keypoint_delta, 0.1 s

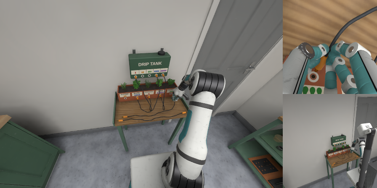R 321 677 656, -19 97 13, -91 -22 34, 4, tips 0 -16 149, 16 -5 148, 6 1 149, -3 7 151, -23 -10 146. Base. Camera 732, 0 68 73, 100 0 0

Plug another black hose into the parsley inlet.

R498499508496499499504501495t500507497i493502497m492497497r504491496l503503499 B500500500
